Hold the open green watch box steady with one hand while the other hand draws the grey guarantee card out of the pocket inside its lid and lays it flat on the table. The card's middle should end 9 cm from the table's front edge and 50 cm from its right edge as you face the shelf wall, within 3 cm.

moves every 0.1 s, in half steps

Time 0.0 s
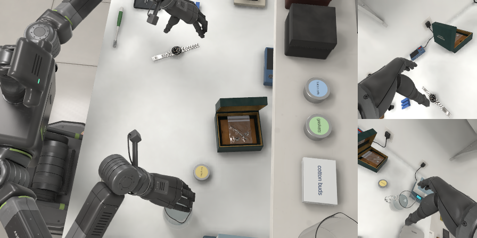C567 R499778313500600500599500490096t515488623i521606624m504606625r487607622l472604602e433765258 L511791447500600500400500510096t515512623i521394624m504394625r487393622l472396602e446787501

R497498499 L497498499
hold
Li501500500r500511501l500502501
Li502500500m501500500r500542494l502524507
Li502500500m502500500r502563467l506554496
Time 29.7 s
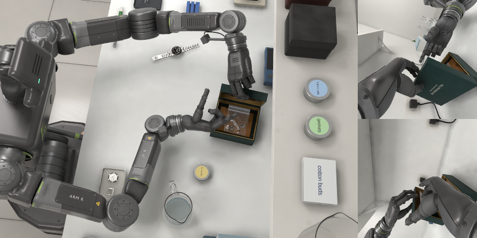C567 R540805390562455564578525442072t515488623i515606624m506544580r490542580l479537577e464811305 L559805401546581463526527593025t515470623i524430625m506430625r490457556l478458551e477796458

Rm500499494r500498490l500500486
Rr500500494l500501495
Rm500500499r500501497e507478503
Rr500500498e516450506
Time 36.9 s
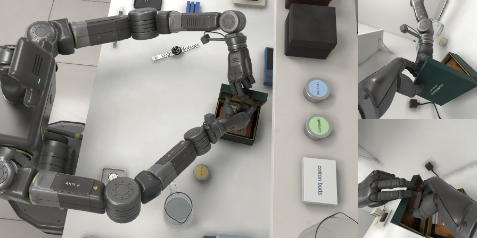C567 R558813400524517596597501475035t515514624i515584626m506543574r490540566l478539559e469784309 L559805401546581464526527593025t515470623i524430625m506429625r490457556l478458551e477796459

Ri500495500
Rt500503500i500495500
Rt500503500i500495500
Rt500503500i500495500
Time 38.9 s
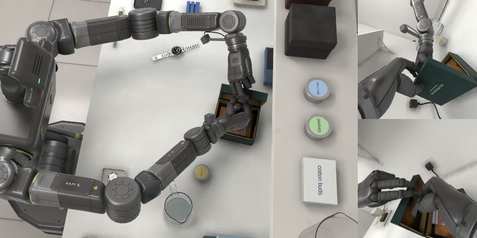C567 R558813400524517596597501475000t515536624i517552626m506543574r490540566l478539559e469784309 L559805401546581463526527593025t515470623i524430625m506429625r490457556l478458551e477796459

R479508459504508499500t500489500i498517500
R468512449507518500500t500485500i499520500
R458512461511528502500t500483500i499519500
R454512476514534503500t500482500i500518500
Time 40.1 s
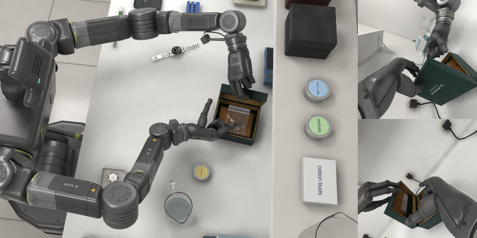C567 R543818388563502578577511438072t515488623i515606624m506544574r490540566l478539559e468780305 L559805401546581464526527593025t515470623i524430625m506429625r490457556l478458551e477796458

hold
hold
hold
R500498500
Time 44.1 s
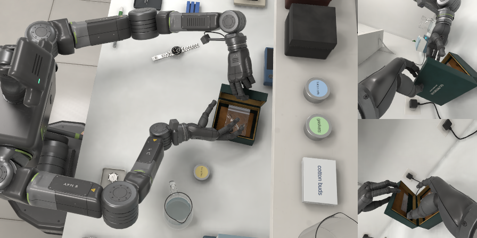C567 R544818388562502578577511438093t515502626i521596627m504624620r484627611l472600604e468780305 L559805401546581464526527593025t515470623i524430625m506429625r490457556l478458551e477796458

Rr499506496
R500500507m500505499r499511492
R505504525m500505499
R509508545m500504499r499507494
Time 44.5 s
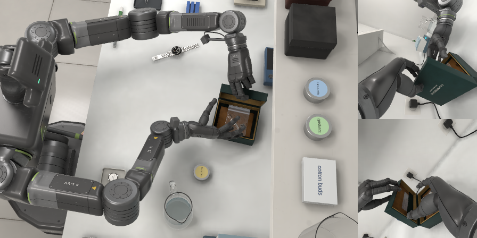C567 R544819391562502578577511438096t515502626i521596627m504630619r483639603l472600604e468781307 L559805401546581464526527593025t515470623i524430625m506429625r490457556l478458551e477796458

R510508554r499505495
R510508554r500504496
R512510553r500503498
R509508545r500502499
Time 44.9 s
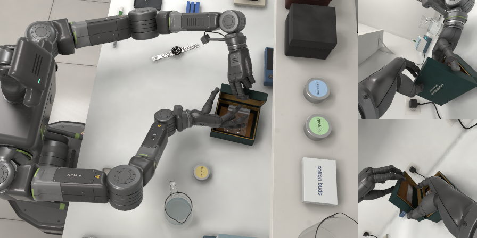C567 R547821402562502578578511438096t515502626i521596627m504631619r482644598l472600604e470784317 L559805401546581464526527593025t515470623i524431625m506429625r490457556l478458551e477796458

R503504525r500501499
R499500506r500501499
hold
hold
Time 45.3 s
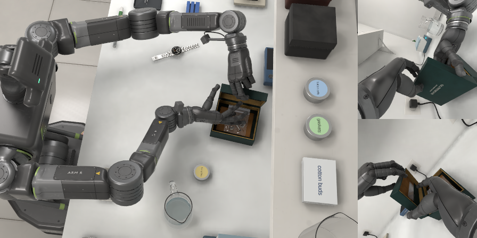C567 R547821404562502578577511438096t515502626i521596627m504631619r482645597l472600604e470786321 L559805401546581464526527593025t515470623i524431625m506429625r490457556l478458551e477796458

hold
hold
hold
R499498496
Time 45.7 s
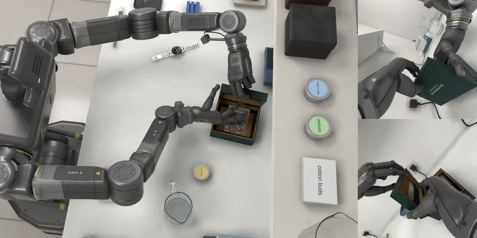C567 R547821404562502578577511438096t515502626i521596627m504631619r482645597l472600604e470786321 L559805401546581464526527593025t515470623i524431625m506429625r490457556l478458551e477796458

hold
hold
hold
R497496509499506503500
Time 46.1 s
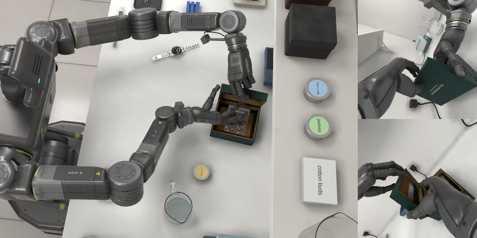C567 R548821404563503578577511437096t515502626i521596627m504631619r482645597l472600604e470786320 L559805401546581464526527593025t515470623i524431625m506429625r490457556l478458551e477796458

R496496522498510504500e501514526
R499496530499508503500e500522529
R504500524e499526523
R505496518e497522517
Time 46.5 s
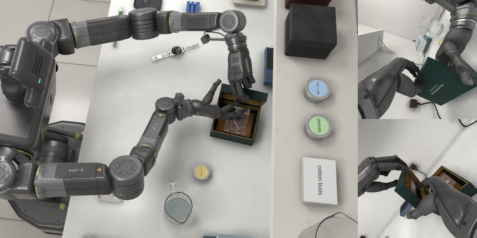C567 R548821409566504575574512434096t515502626i521596627m504631619r482645597l472600604e470789325 L559805401546581463526527593025t515470623i524431625m506429625r490457556l478458551e477796458

R505496514e498520511
R504496509e500518510
R505496507e499518506
R503494505
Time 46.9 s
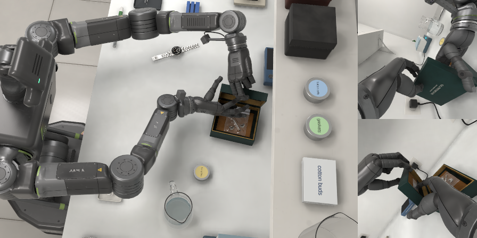C567 R549821411566504575574512434096t515502626i521596627m504631619r482645597l472600604e470792327 L559805401546581464526527593025t515470623i524431625m506429625r490457556l478458551e477796458

hold
hold
R497496499
R496490498509502499500e499520496
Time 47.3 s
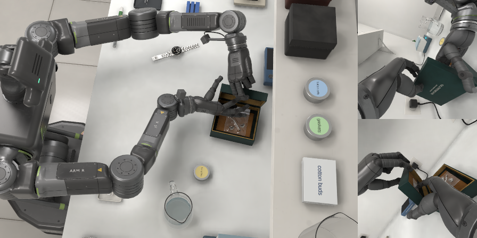C567 R549821412566504575574512434096t515502626i521596627m504631619r482645597l472600604e470793327 L559805401546581464526527593025t515470623i524431625m506429625r490457556l478458551e477796458

R497482495518504498500i500499500e497536492
R497480495524504496500e494546492
R498478494523504494500e493546493
R497480495523504494500e491548497
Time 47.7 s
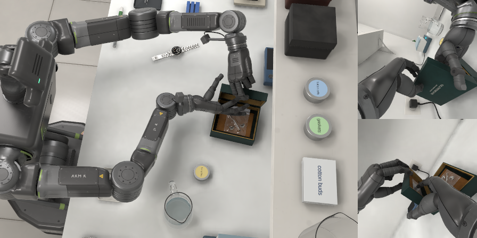C567 R549817411568492573572520434096t515502626i521596627m504631619r482645597l472600604e469800325 L559805401546581464526527593025t515470623i524431625m506429625r490457556l478458551e477796458

R498478494523504494500e491544501
R497478495523504494500e492532506
R495480493524506496500
R497478495524506496500
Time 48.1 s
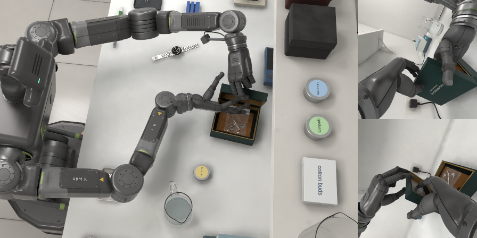C567 R549812410571477567571529435096t515502626i521596627m504631619r482645597l472600604e467807325 L559805401546581464526527593025t515470623i524431625m506429625r490457556l478458551e477796458

R497478495523504494500
R497478495523504494500
R497478495524504496500
R498478497524504496500
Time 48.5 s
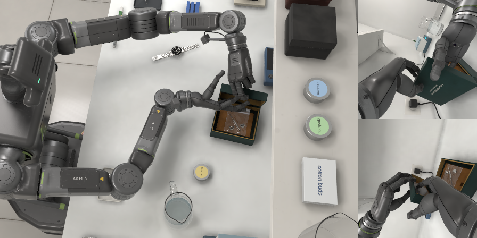C567 R549807409572465560570537439096t515502626i521596627m504631619r482645597l472600604e466809327 L559805401546581464526527593025t515470623i524431625m506429625r490457556l478458551e477796458

R498480497523506494500
R497490499514508488500
R498500501505510482500i500499500
R499508503499510477500
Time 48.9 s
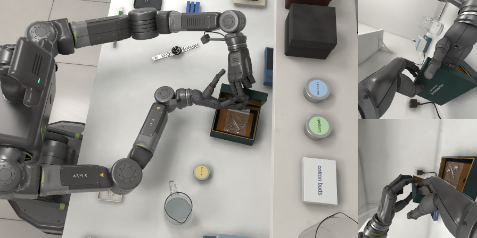C567 R549806409571455554569537438096t515502626i521596627m504631619r482645597l472600604e465811332 L559805401546581464526527593025t515470623i524431625m506429625r490457556l478458551e477796458

R501508504499510477500
R499504503509506484500
R498498501516504491500
R499496498518502495500
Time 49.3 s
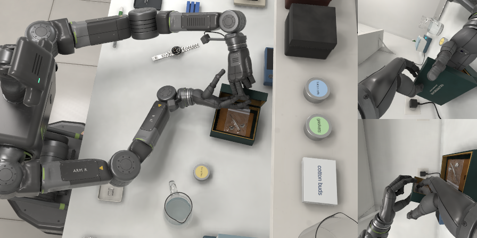C567 R549807409568444548570531436096t515502626i521596626m504631619r482645597l472600604e463814339 L559805401546581464526527593025t515470623i524431625m506429625r490457556l478458551e477796458

R497496499515502497500
R499496498509500499500
R499496498504500499500
hold
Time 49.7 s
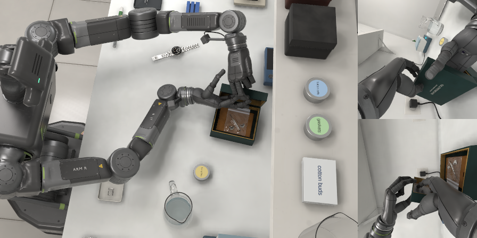C567 R549806409568440543570535438096t515502626i521596626m504631619r482645597l473601604e463814341 L559805401546581464526527593025t515470623i524431625m506429625r490457556l478458551e477796458

hold
Rt498487497i500504499
Ri501516495
Rt499489497i501516495
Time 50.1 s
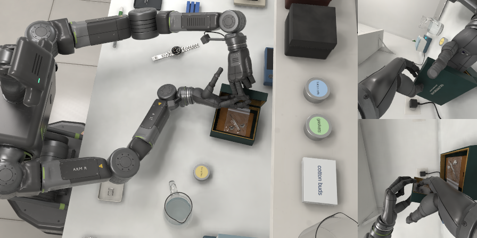C567 R549806409568440543570535438096t514491624i521606624m504631619r482645597l473601604e463814341 L559805401546581464526527593025t515470623i524431625m506429625r490457556l478458551e477796458

Ri501515494
Ri501510496
hold
hold
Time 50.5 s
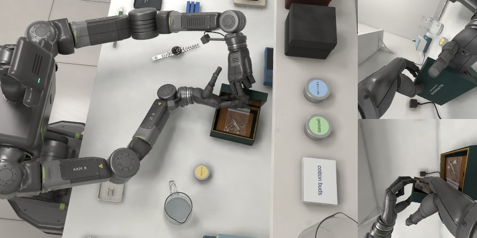C567 R549806409568440543570535438096t514488623i522618618m504631619r482645597l473601604e463814341 L559805401546581464526527593025t515470623i524431625m506429625r490457556l478458551e477796458

hold
hold
hold
R498498497502498499500
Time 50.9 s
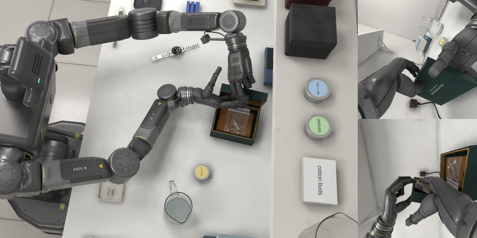C567 R549806409568440543570535438096t514488623i522619618m504631619r482645597l473601604e463814341 L559805401546581464526527593025t515470623i524431625m506429625r490457556l478458551e477796458

R498500497502496499500
R498500497
R498500497501498497500
R497500495501496497500
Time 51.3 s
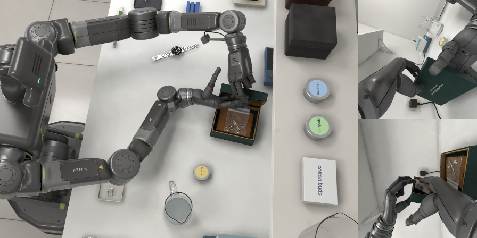C567 R549807409566439544572534439096t514488623i522619618m504631619r482645597l473601604e463815340 L559805401546581464526527593025t515470623i524431625m506429625r490457556l478458551e477796458

hold
R498500494502496499500
hold
R497500495
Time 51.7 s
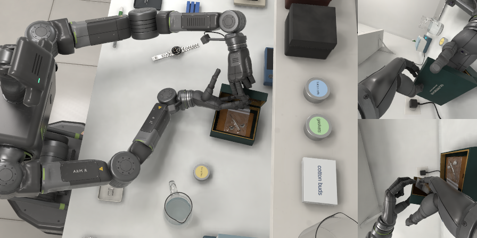C567 R549807408565439545573534441096t514488623i522619618m504631619r482645597l473600604e463815338 L559805401546581464526527593025t515470623i524431625m506429625r490457556l478458551e477796458

hold
R498500497
R498500497
R498502497
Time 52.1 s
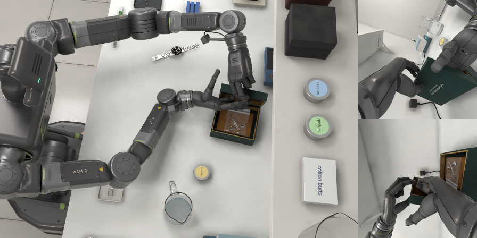C567 R548807408565439545573534441096t514488623i522619618m504631619r482645597l473600604e463815338 L559805401546581464526527593025t515470623i524431625m506429625r490457556l478458551e477796458

R498502497
hold
R498500497
R498500494
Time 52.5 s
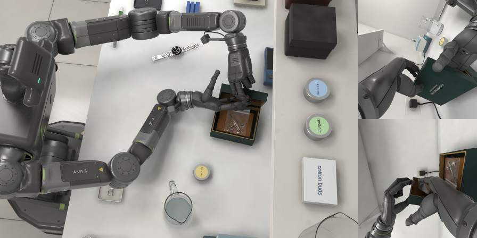C567 R548808407565439545573534441096t514488623i522619618m504631619r482645597l473600604e463816338 L559805401546581464526527593025t515470623i524431625m506429625r490457556l478458551e477796458

R497500488
R494500480
R493500476 Lt506491498i497510497m501502500
R492498471500498500500
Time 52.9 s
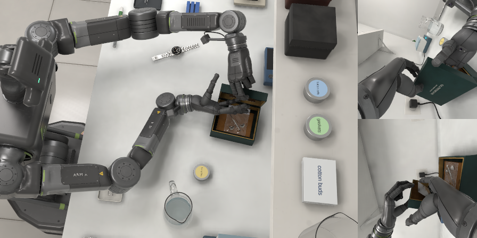C567 R547809404565439545573534441096t514488623i522619618m504631619r482645597l473600604e463816334 L559805401546581464526527593025t515470623i524430625m506429625r490457556l478458551e477796458

R488494455493494500500e503512437
R485492440487492502500e501510410
R488492440478488503500e503496401
R491492455471484503500
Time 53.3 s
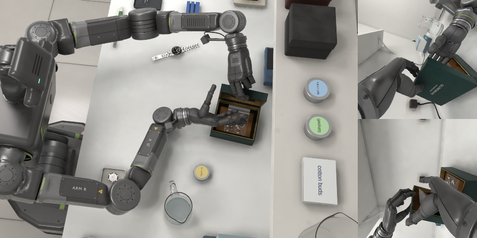C567 R545808395563444554576530442096t514488623i522619618m504631619r482645597l473600604e464817318 L559805401546581464526527593025t515470623i523430625m507429625r490457556l478458551e477796458

R493496466467482505500
R493496468467484505500
R494496470467484505500
R495494472469484504500
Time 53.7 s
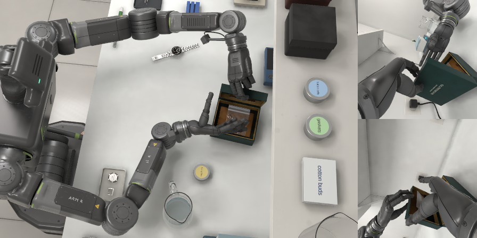C567 R544808388557463574582519446096t514488623i522619618m504631619r482645597l473600604e464810302 L559805401546581464526527593025t515470623i523430625m507429625r490457556l478458551e477796459

R496496481481488504500
hold
R497500499
hold
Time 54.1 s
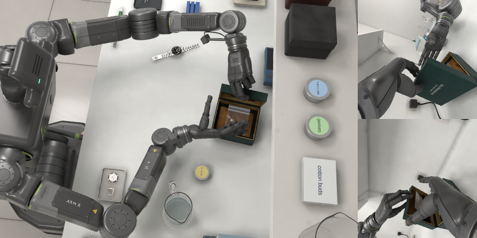C567 R543808387554468578584517448096t514488623i522619618m504631619r482645597l473600604e463806297 L559805401546581464526527593025t515470623i523430625m507429625r490457556l478458551e477796459

hold
hold
hold
Ri499498501m500492503r500498502
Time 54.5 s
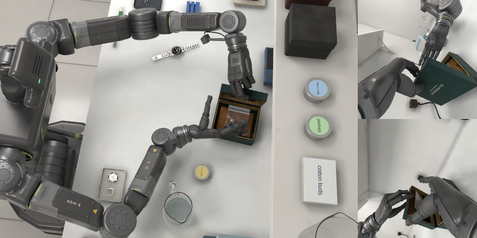C567 R543808387554468578584517448096t514488623i522619618m504631619r482645597l473600604e463806297 L559805401546581464526527593025t515470623i523430625m507430625r490457556l478458551e477796459

Ri496494503m500458506r501479516l500492503
Rt501500500i494490504m501424485r504427519l503467504
Ri494489504m502428457r507403483l507443484
Rm502460456r506427454l506451459
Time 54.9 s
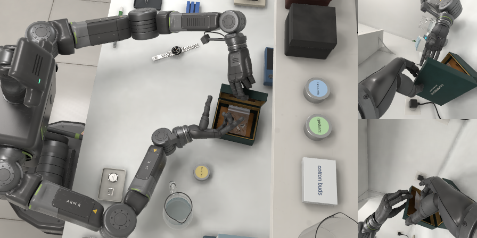C567 R543808387554468578584517448074t515488623i516607623m505547592r488552602l476549599e463806297 L559805401546581464526527593025t515470623i523430625m507430625r490457556l478458551e477796459

Rr504471456l505477456
Rm501497492l500497475
Rm500500495l499501490
Rr500500498
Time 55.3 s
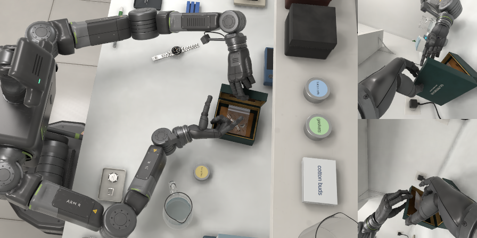C567 R543808387554468578584517448071t515488623i515606623m506543576r490540570l479539562e463806297 L559805401546581464526527593025t515470623i523430625m507430625r490457556l478458551e477796459

Rr500501496l500500497
Rm500500499e502490503
Rr500500498e510464508
R497496499e517438515
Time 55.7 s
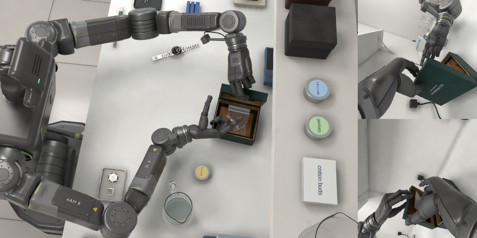C567 R543809387554468578584517449072t515488623i515606623m506543575r490541566l479539560e464803297 L559805401546581464526527593025t515470623i523430625m507430625r490457556l478458551e477796458

Re519426521
Re516426528
Re514426534
Re510428536
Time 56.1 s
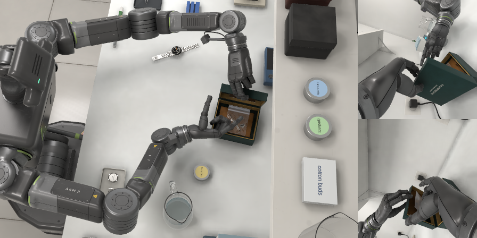C567 R543808387554468578584517449072t515488623i515606623m506543574r490540566l479539559e467788302 L559805401546581464526527593025t515470623i523430625m507430625r490457556l478458551e477796458

Re509430545
Re506434552
Re501436555
Re498440560
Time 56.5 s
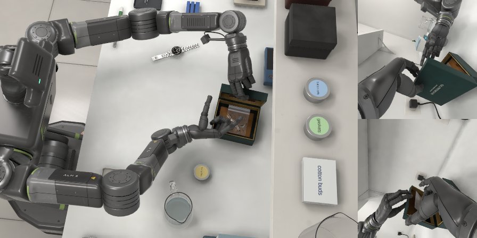C567 R543808387554468578584517449072t515488623i515606623m506543574r490540566l479539559e468774312 L559805401546581464526527593025t515470623i523430625m507430625r490457556l478458551e477796458

Re495450557
Lt505492498i499511497m500502500
hold
hold
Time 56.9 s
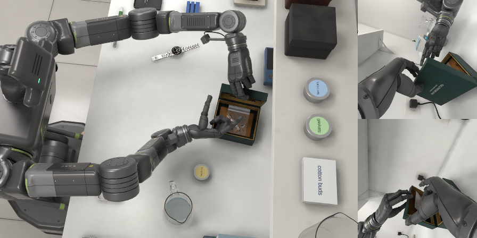C567 R543808387554468578584517448072t515488623i515606623m506543574r490540566l479539559e468768319 L559805401546581463526527593025t515470623i523430625m506430625r490457556l478458551e477796458

R499498498
hold
hold
hold
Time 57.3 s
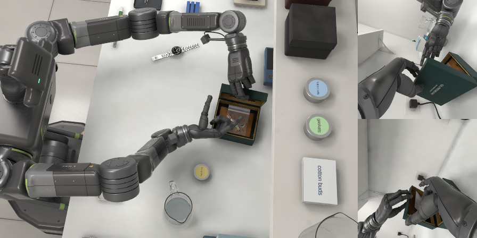C567 R543808387554468578584517448072t515488623i515606623m506543574r490540566l479539559e468768319 L559805401546581463526527593025t515470623i524430625m506430625r490457556l478458551e477796458

hold
hold
hold
hold
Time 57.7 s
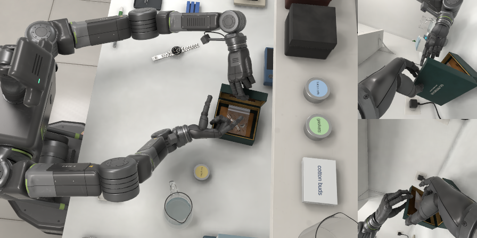C567 R543808387554468578584517448072t515488623i515606623m506543574r490540566l479539559e468768319 L559805401546581464526527593025t515470623i524430625m506430625r490457556l478458551e477796458

hold
hold
hold
hold
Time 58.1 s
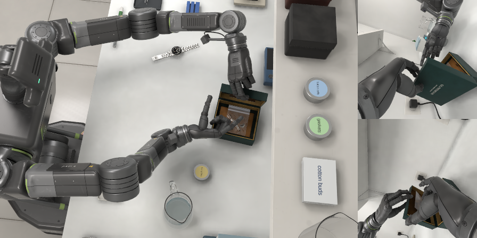C567 R543808387554468578584517448072t515488623i515606623m506543574r490540566l479539559e468768319 L559805401546581464526527593025t515470623i524430625m506430625r490457556l478458551e477796458

hold
hold
hold
hold
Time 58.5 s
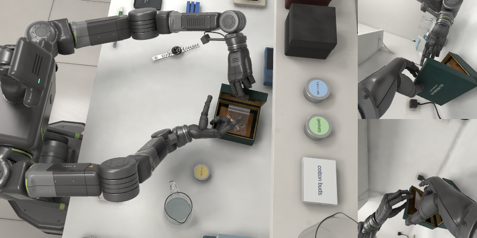C567 R543808387554468578584517448072t515488623i515606623m506543574r490540566l479539559e468768319 L559805401546581463526527593025t515470623i524430625m506430625r490457556l478458551e477796458

hold
hold
hold
hold
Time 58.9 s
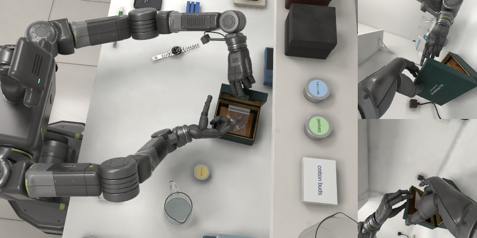C567 R543808387554468578584517448072t515488623i515606623m506543574r490540566l479539559e468768319 L559805401546581463526527593025t515470623i524430625m506430625r490457556l478458551e477796458

hold
hold
hold
hold
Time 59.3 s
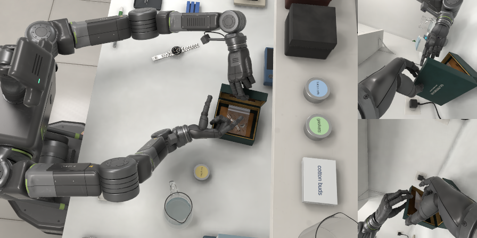C567 R543808387554468578584517448072t515488623i515606623m506543574r490540566l479539559e468768319 L559805401546581463526527593025t515470623i524430625m506430625r490457556l478458551e477796458

hold
hold
hold
hold
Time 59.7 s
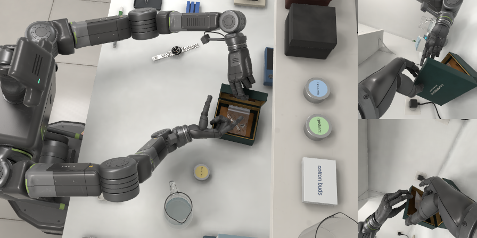C567 R543808387554468578584517448072t515488623i515606623m506543574r490540566l479539559e468768319 L559805401546581463526527593025t515470623i524430625m506430625r490457556l478458551e477796458

hold
hold
hold
hold
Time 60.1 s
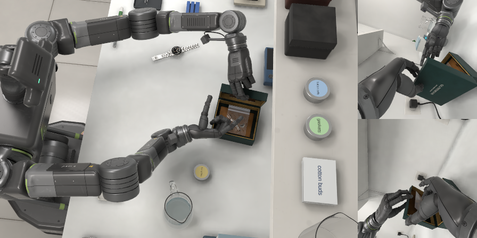C567 R543808387554468578584517448072t515488623i515606623m506543574r490540566l479539559e468768319 L559805401546581463526527593025t515470623i524430625m506430625r490457556l478458551e477796458

hold
hold
hold
hold
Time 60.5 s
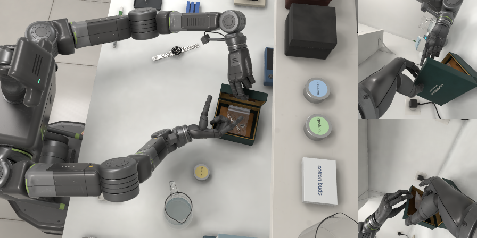C567 R543808387554468578584517448072t515488623i515606623m506543574r490540566l479539559e468768319 L559805401546581463526527593025t515470623i524430625m506430625r490457556l478458551e477796458

hold
hold
hold
hold
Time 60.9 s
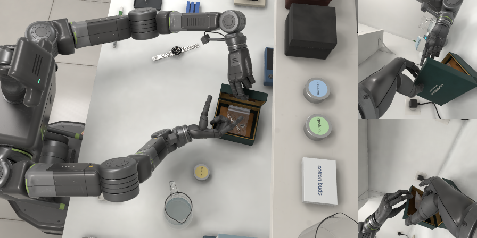C567 R543808387554468578584517448072t515488623i515606623m506543574r490540566l479539559e468768319 L559805401546581463526527593025t515470623i524430625m506430625r490457556l478458551e477796458

hold
hold
hold
hold
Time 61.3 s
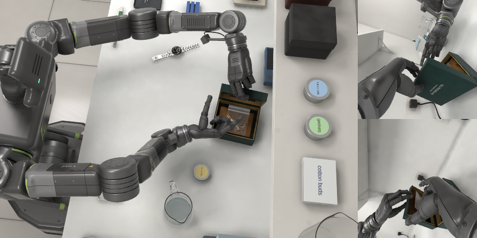C567 R543808387554468578584517448072t515488623i515606623m506543574r490540566l479539559e468768319 L559805401546581463526527593025t515470623i524430625m506430625r490457556l478458551e477796458

R514502503486492500500t500505502i500495502e500502493
R531506506474484501500t500501501i500499501e500506483
R539508504468480503500e501506480
R539510507468478503500e501510480
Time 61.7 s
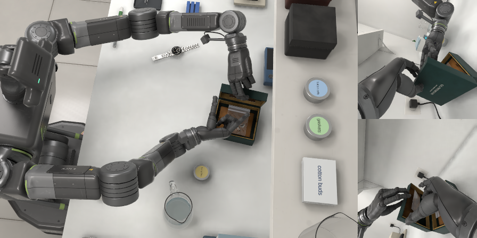C567 R549811389546483587589510455069t515489623i515604624m506543574r490540566l479539559e468768316 L559805401546581463526527593025t515470623i524430625m506430625r490457556l478458551e477796458

R540508509467478501500e502516482
R538508513468478503500e503520486
R534508525474476498500e505538494
R528506534482476495500e508552502
